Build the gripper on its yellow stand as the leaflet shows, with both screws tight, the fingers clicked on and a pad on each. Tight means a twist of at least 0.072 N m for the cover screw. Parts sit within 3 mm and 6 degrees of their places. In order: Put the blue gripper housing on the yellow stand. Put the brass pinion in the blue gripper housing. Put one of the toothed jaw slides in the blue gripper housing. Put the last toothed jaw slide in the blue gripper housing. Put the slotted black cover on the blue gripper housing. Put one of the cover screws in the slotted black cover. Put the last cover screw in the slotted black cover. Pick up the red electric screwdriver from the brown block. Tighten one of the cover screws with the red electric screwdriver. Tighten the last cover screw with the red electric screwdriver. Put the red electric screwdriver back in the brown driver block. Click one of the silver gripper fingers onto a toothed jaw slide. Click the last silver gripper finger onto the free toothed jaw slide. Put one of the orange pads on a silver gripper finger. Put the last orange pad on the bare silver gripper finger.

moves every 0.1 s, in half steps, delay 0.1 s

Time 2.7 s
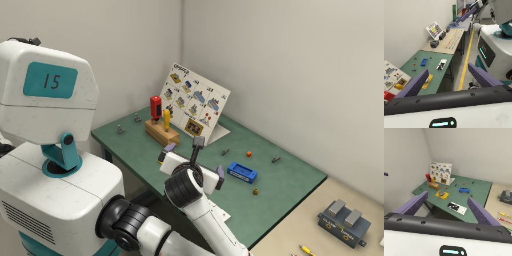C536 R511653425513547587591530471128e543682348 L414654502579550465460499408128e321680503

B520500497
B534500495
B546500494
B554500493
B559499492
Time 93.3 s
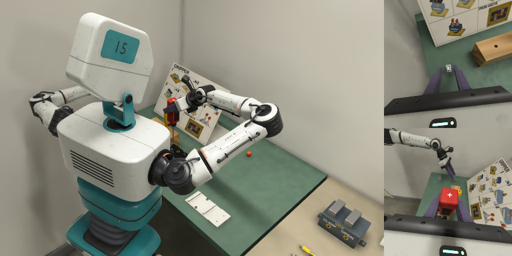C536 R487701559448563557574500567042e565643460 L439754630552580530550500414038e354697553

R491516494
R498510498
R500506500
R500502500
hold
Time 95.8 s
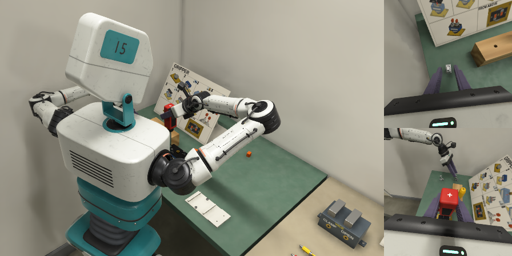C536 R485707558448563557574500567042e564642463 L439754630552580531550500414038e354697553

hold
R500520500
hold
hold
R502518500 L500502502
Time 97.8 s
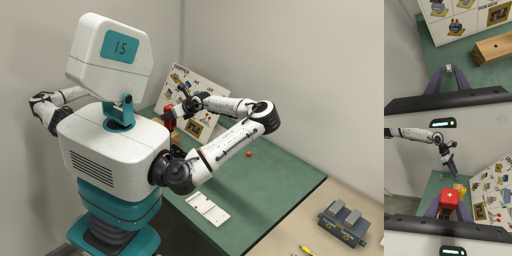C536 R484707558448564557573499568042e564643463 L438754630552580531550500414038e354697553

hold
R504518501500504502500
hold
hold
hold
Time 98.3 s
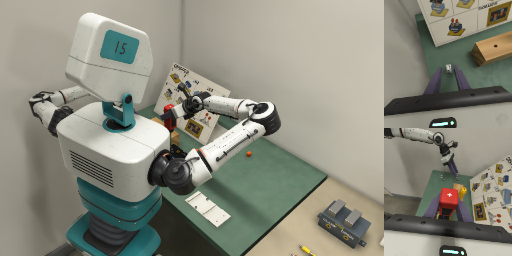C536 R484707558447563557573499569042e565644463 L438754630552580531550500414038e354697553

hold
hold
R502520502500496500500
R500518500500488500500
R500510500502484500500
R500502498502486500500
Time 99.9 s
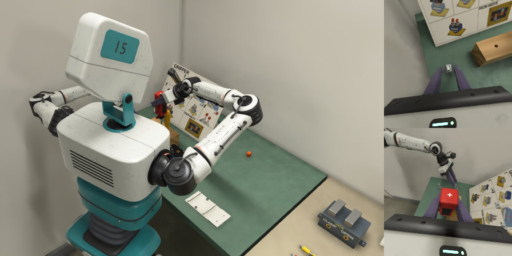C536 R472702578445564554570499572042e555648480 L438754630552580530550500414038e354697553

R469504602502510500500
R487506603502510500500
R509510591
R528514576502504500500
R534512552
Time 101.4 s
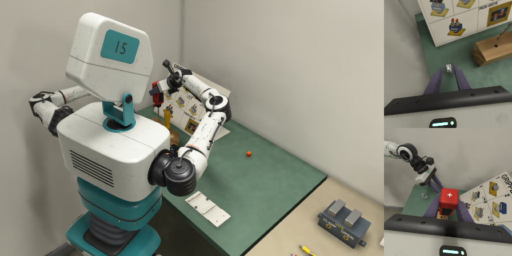C536 R467707608449563559575499566042e533661500 L438754630552580530550500414038e354697553

R491516494
R496520497
R498526498
R500538498
R500546498
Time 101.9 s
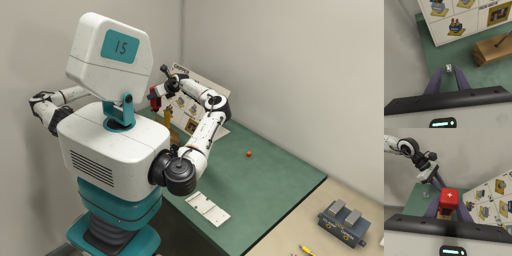C536 R465713606449563558575500566042e533661500 L438754630552580530550500414038e354697553

R500550498
R500546500
R500532500
R500518500
R500508498
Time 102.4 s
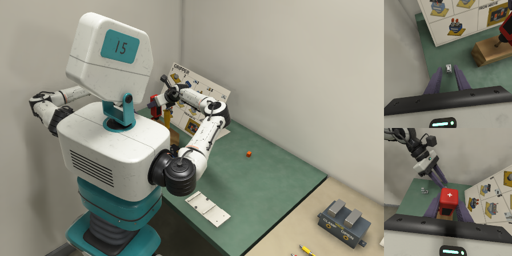C536 R465725607449563558575500566042e533668501 L438754630552580530550500414038e354697553

hold
hold
hold
R498498500500500500518
hold
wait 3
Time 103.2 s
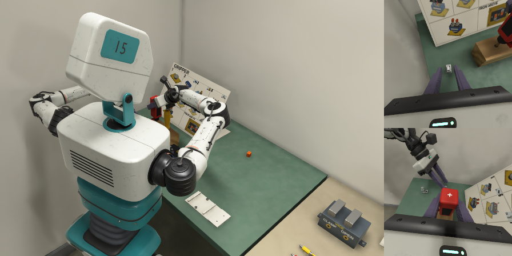C536 R465726607449563559575499566050e533669501 L438754630552580530550500414038e354697553

hold
R505496495 L504508503
R512484486 L513522506500502500500
R522470477 L519534507500504500500
R527462470 L521538510500504500500
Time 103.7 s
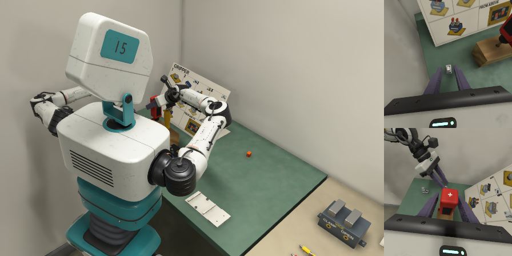C536 R466724605449563559575500566060e535667500 L440756631552580530550500413038e355698554

R530456464 L519536509
R533454459 L517528509
R543464448498492500500 L511518506
R558484433496484497500 L504508503
R568500422496478497474 L500502500500500500462
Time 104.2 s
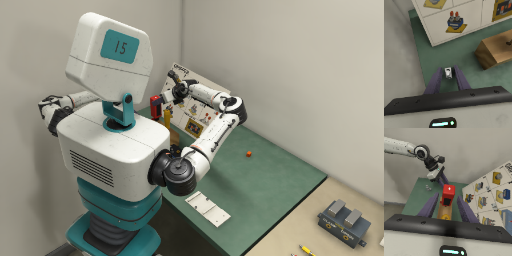C536 R475713594448563558574499567060e547658491 L444765633553580529548500412038e361703556

R568504418496476497500
R570512422496476497500
R571524429496476497500
R573540437494478497500e538538454
R571558449494480497500e526540466
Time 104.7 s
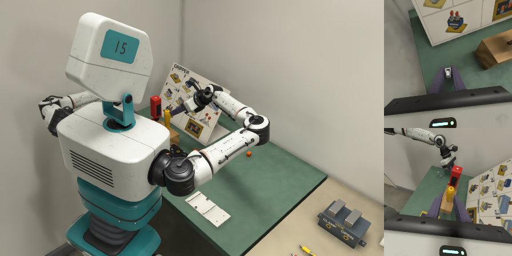C536 R495714573440566545559499581034e565666474 L444765633553580529548500412020e361703556

R567572462496482497500e518548477
R563582476498486500500e512550486
R559586487498490500500
R556592493498492498500
R549586498498492498500
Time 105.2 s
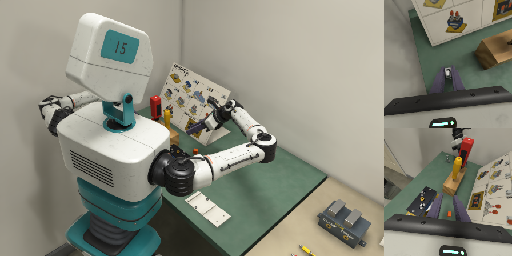C536 R513734564435568534547500588034e570678468 L444765633553580529548500412019e361703556

R540578501498494498500
R532562501500496498500
R524542502500498498500
R514524502
R504510501
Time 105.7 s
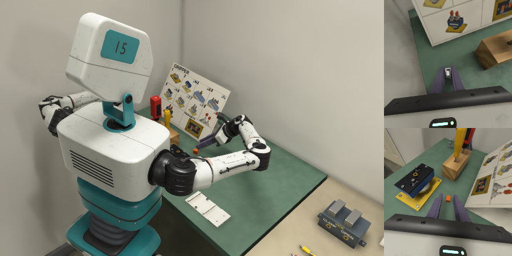C536 R523753564434569530542500591034e567689471 L444765633553580529548500412019e361703556

hold
hold
L500484498
L501468494
L504454476
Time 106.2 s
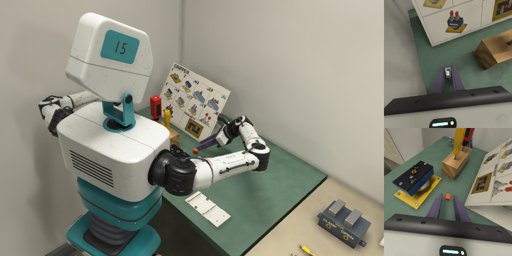C536 R524754564435569530542500591034e567690471 L444764633553580529548500412019e361702556

L506446452500498500500
L507442432500496500500
L511442421500496500500
L512444417498496500500
L516446415498496500500
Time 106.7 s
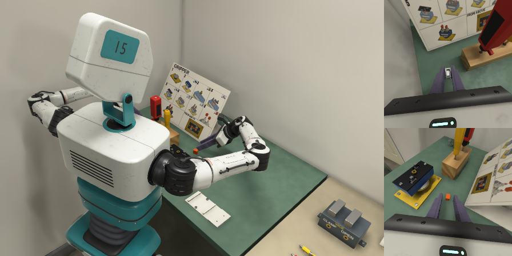C536 R524754564435569530542500591034e567690471 L446749619552580531551501414019e352695552

L526454415500496500500
L538464415500496500500
L552480417498496500500
L562494419498494500500
L566500422498494500500
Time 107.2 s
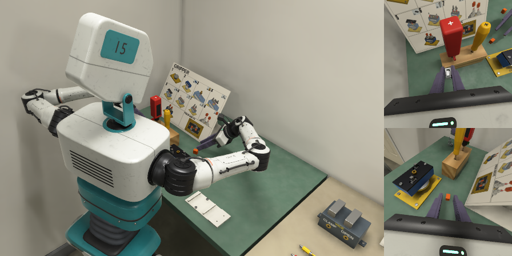C536 R524754564435569530542500591034e567690471 L455738596550580533555501416019e349692551

L568498422500494500500e563536533
L568500422500494500500e580538533
L566500422500494500500e588540531
L566500422498494500500e599540527
L567500424500494500500e610538520
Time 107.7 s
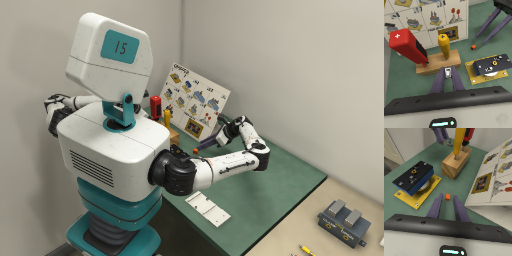C536 R524754564435569530542500591034e567690471 L473738574548580536560500420019e369703560

L566502422500494500500e618534511
L563500423500494500500e617528503
L558500431500494500500e608514500
L550500441500496500500e591490503
L537500458498496500500e563474509
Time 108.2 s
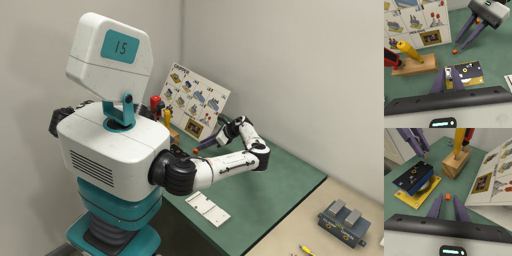C536 R524754564435569530542500591034e567690471 L491738553546580539565501424019e400711563

L523500471e539472509
L511500486e520484503
L503500496500500500500e506494501
hold
hold
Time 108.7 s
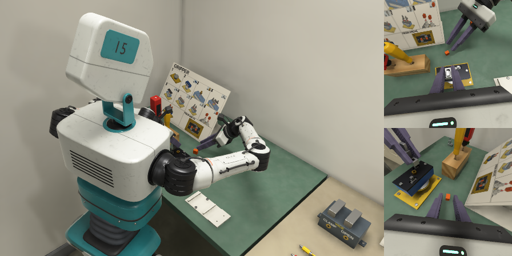C536 R524754564435569530542500591034e567690471 L497738547545580540567500425019e410706564

L513500494e514488502
L527500486e532474505
L538502480e544468503
L540504480500500498500e545472497
L529510487e532488493
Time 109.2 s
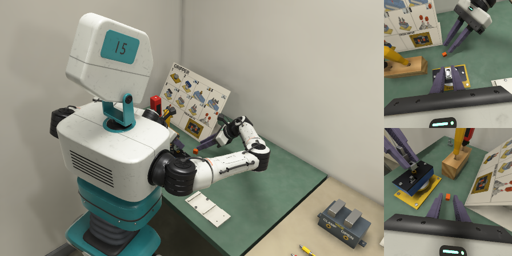C536 R524754564435569530542500591034e567690471 L502739544545580540566500425019e416701565

L513514494500500500500e513500496
L504510499
L500504500
hold
hold
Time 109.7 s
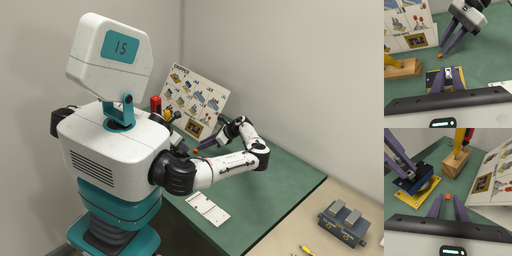C536 R524754564435569530542500591034e567690471 L506741542545580541567500425019e420700564

hold
L500504500
L500508500500498500500
L500508500
L500508500
L500510500
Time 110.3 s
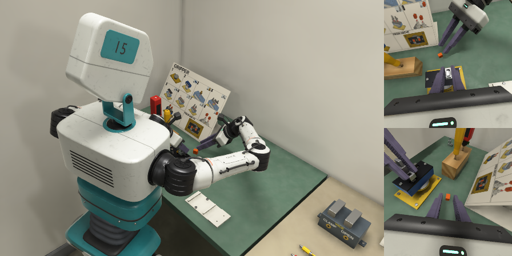C536 R524754564435569530542500591034e567690471 L506742542545580541567500426019e420701564

L500512500
L500512500
L500510500
L500506500500496500500e504496501
L500504502500490500500e514486500
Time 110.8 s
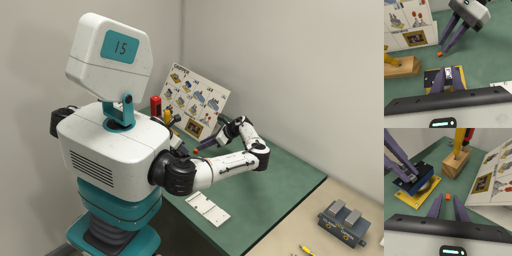C536 R524754564435569530542500591034e567690471 L506745542545579541568500426019e420702564

L502502502500488500500e516486501
L502502502500490500500
Le508492499
hold
hold
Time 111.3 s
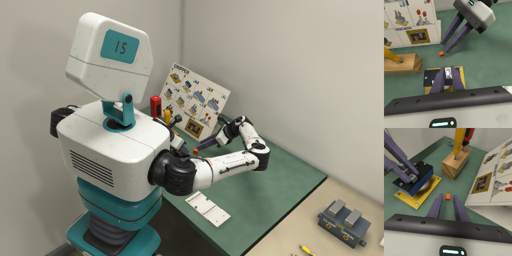C536 R524754564435569530542500591034e567690471 L506745542542579544573500431019e423699563

hold
L502502502500498500515
L502502502500498500506
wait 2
L498490498e504488503
L495472495e507464509
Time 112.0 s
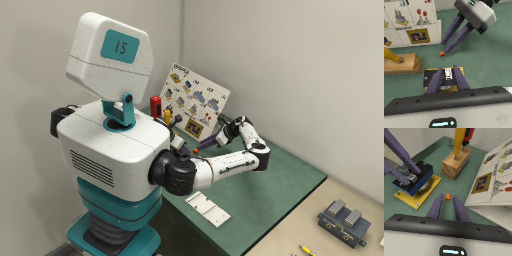C536 R524754564435569530542500591034e567690471 L506745543542579545573500432034e423699563

L491454492e509452510
L490438488e511436510
L478440498498494502500e502432511
L458456521498480502500e488442510
L444476541498470502500e476442512
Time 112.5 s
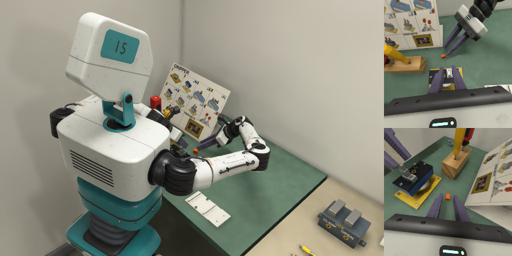C536 R524754564435569530542500591034e567690471 L503732541541579545574500433025e425685566

Re500500500 L439492551497464504500e466442511
L436500554497462504500e464448510
L434504556498462502500e458460509
L434512554498462502500e458468507
L434514554496462501500e459482505
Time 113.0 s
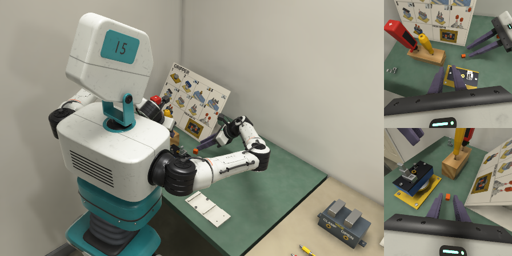C536 R524754564435569530542500591034e567690471 L486730555523581554592500461025e415671569

L437514552496462501500e459488505
L435518552498462502500e463484502
L435518552498462502528e461492502
L435520550496462501500e457508503
L435520550496462499500e457514501
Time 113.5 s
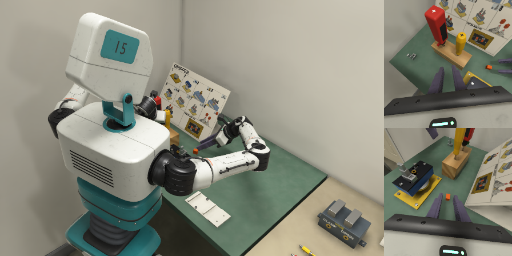C536 R524754564435569530542500591034e567690471 L468734569502583556600500496025e403667571

L435522552498462500500e460514499
L435524550498462502500
L435526550498462502500
L437528548498462500500
L437530548498462500500
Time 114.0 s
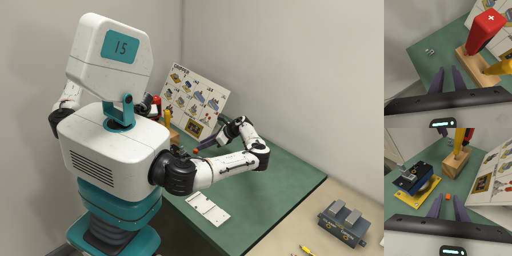C536 R524754564435569530542500591034e567690471 L450741583482585550595500533031e391671571

L437532548498462500500
L437534548498462498500
L440532545498466498500e471510493
L447530540498470500500e478506496
L460526532498474500500
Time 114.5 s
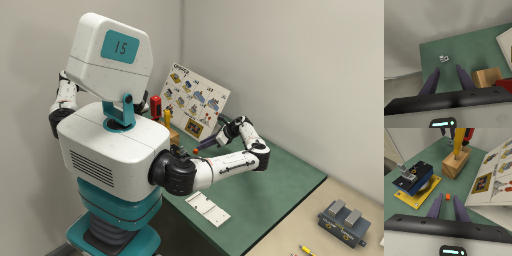C536 R524754564435569530542500591034e567690471 L433750596467586539577500564053e381676569

L470520521500482500500
L482510513500490498500
L493504507
hold
hold
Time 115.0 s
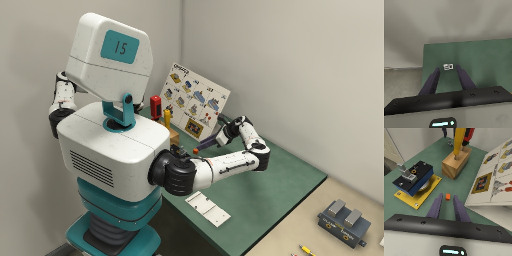C536 R524754564435569530542500591034e567690471 L425754602463587532566501575053e379677569

hold
L495514505
L488530510502500500500
L486538514
L486538514
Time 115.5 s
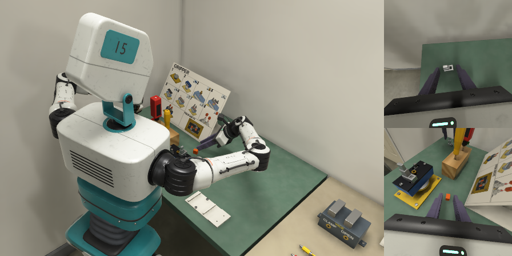C536 R524754564435569530542500591034e567690471 L424759603462587533566500575053e378679568

L488532510
L490526509
hold
L500504500
hold
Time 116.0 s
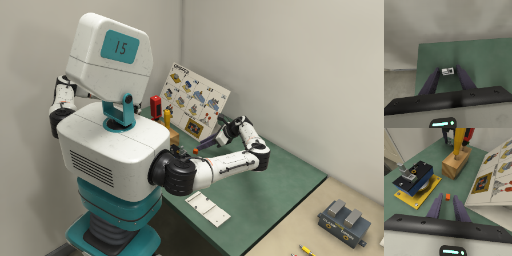C536 R524754564435569530542500591034e567690471 L421765606462587533566500575053e378682568

L500500500500500500460
L500500500500500500460
L500500500500500500460
L500500500500500500461
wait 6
L500482500
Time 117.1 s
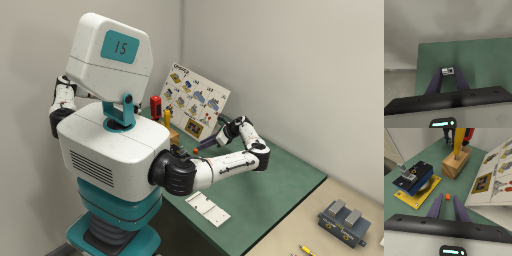C536 R524754564435569530542500591034e567690471 L421765606462587533566500575034e378682568

L502468498500502500500
L511468494500514500500
L518478489500524500500
L522486487500532500500
L527490486500536500500e492486499
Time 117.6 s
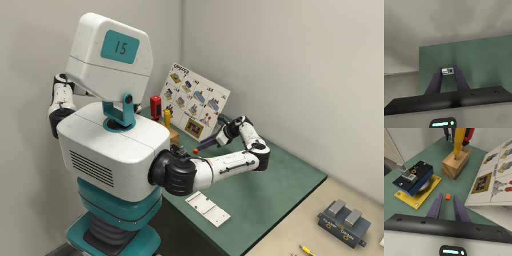C536 R524754564435569530542500591034e567690471 L424759604466587537574500568034e375679568

L527492484500536500500
L527492482500536500500
L527492482500536500500
L527492482500536500500
L527492482500536500500
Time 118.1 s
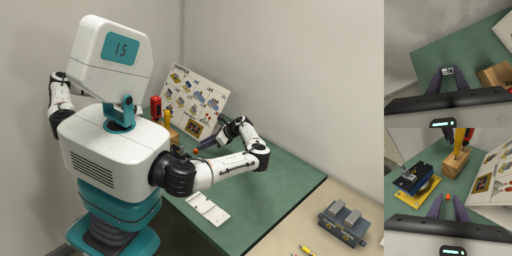C536 R524754564435569530542500591034e567690471 L431757600481586547592500538034e372677567

L527492482500538500500
L527492482500538500500
L529492483498536500500
L530492481498536500500e491492494
L528492480500536500500e489492494
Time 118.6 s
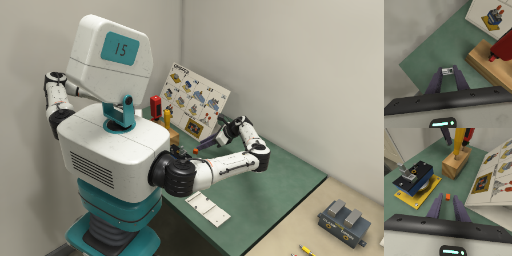C536 R524754564435569530542500591034e567690471 L439755595498586550600500504034e368676565

L528492480500536500500e485492493
L528492478500538500500
L528492478500538500500
L526492478500536500500
L528492480500536500500
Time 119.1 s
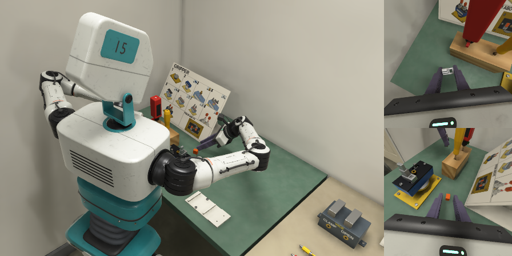C536 R524754564435569530542500591034e567690471 L447752589515586548595501468034e364675563

L528492478498536500500
L526492478498536500500
L526490478500538498500
L528490476500538498500e489488494
L528492476500536500500e498490498
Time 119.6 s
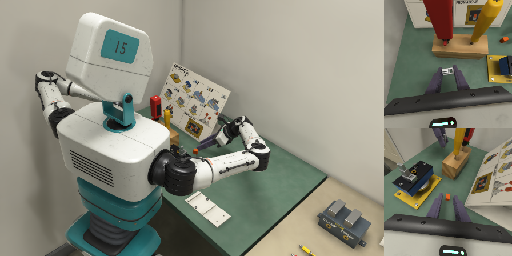C536 R524754564435569530542500591034e567690471 L454750583531587539578500438034e360674561

L526494476500536500500e498494498
L526492478500536500500
L526488478500538500500
L524492476498538500500
L524492476498536500500
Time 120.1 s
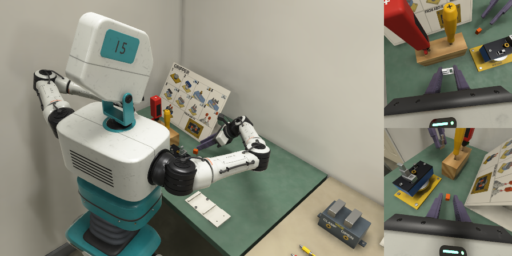C536 R524754564435569530542500591034e567689471 L462748577543587526551501414034e360672561

L525492474500536500500
L524492476500538500500
L524492476500538500500
L524490476500536500500
L525490474500536500500e519490509
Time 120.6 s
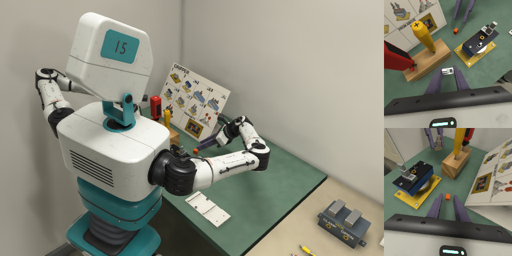C536 R524754564435569530542500591034e567689471 L468745570549587509518500402034e362671562

L522492475500538500500e521490510
L522492475500538500500
L522492475500536500500
L520492475500536500500
L520492475500538500500
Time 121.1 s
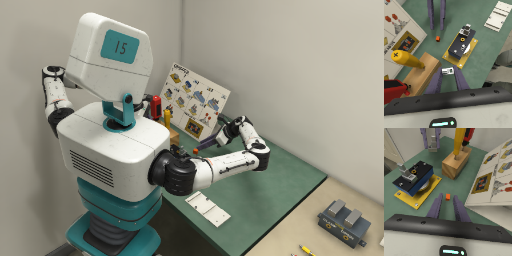C536 R524754564435569530542500591034e567690471 L475743563549587492483500401034e368669565

L520492475500538500500
L520492475500536500500
L520492477500536500500
L520492477500536500500
L518492477500536500500
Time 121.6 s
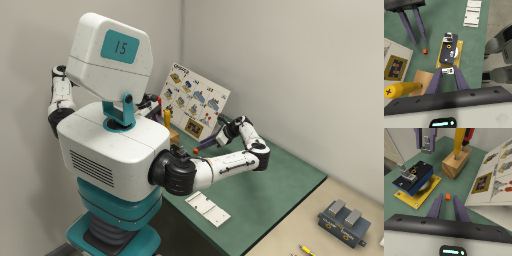C536 R524754564435569530542500591034e567690471 L481741556543587475450500414034e378670568

L518492479500534500500
L515494482500528500500e537494506
L510496487500520500500e524498504
L508496491500514498500e514502502
hold
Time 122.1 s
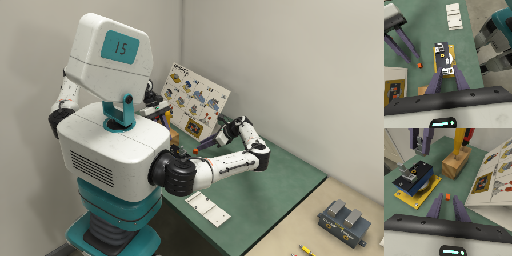C536 R524754564435569530542500591034e567690471 L485739551534587464427500431034e388671570

hold
hold
L511500494500498502500
L525500486500496502500
L536502480500494500500
